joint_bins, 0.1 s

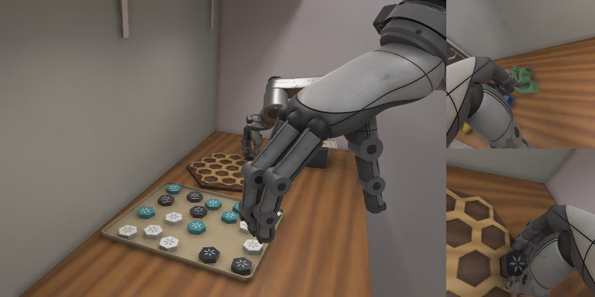R joints -30 74 22 75 -135 62 -111, 296 -853 38, 0 0 -100, 6 -100 0, 38, tips 14 22 134, 26 77 135, 7 77 136, -11 45 62. L joints 87 41 -64 119 61 -98 92, 614 5 351, 0 0 -100, -100 0 0, 104, tips 9 10 133, 25 -112 135, 6 -113 135, -11 -113 131. Torso joints 777. Base. Camera 793 254 514, -31 -88 -36, -95 32 4

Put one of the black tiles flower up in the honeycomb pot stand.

128 128 128 128 128 128 128 98 128 127 128 128 128 128 128 128 128 128 128 128 128 128 128 128 128 128 128 255 128 128 128 128 128 128 128 128 128 128 128 128 128 128 128 128
